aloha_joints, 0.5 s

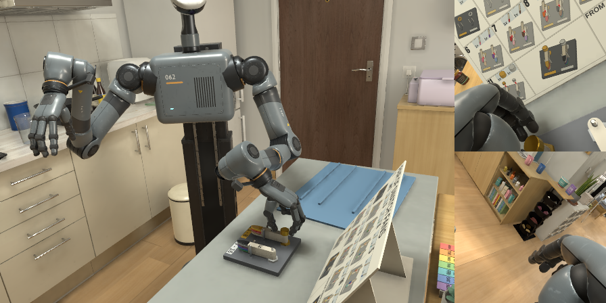R joints 19 38 9 138 41 -115 29, 481 -302 324, 0 1 -100, 100 0 0, 96, tips 17 -13 122, 29 106 123, 6 107 125, -18 107 121. L joints 12 23 -26 105 -11 -112 98, 511 286 65, 1 0 -100, -24 -97 0, 30, tips 16 -24 123, 26 -70 125, 6 -70 124, -13 -40 67. Torso joints 707. Base. Camera 1338 241 596, -93 -10 -34, -8 99 -7
[0.203, 0.398, -0.449, 1.825, -0.200, -1.957, 1.707, 0.31, 0.016, -0.024, 0.123, 0.026, -0.070, 0.125, 0.006, -0.070, 0.124, -0.013, -0.040, 0.067, 0.335, 0.670, 0.151, 2.402, 0.713, -2.000, 0.502, 1.00, 0.017, -0.013, 0.122, 0.029, 0.106, 0.123, 0.006, 0.107, 0.125, -0.018, 0.107, 0.121, 0.707, 0.000, 0.000, 0.000]

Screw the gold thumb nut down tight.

[0.210, 0.393, -0.451, 1.813, -0.207, -1.970, 1.716, 0.25, 0.016, -0.028, 0.123, 0.026, -0.066, 0.125, 0.006, -0.066, 0.124, -0.013, -0.040, 0.067, 0.335, 0.670, 0.152, 2.401, 0.714, -2.000, 0.502, 1.00, 0.017, -0.013, 0.122, 0.029, 0.106, 0.124, 0.006, 0.107, 0.125, -0.018, 0.107, 0.121, 0.707, 0.000, 0.000, 0.000]
